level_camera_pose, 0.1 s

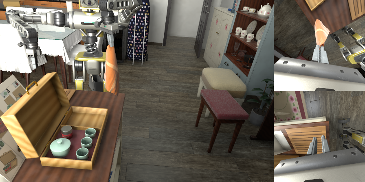R -633 544 1250, 0 99 -10, -7 10 99, 16. L -124 333 1132, 11 99 9, -67 1 74, 3. Base. Camera 726, 3 48 87, 100 -6 0
R342636562500599490493510599016 L469583533511599509433501574003 B500500500

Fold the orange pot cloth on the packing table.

L469583533511599509433501574006
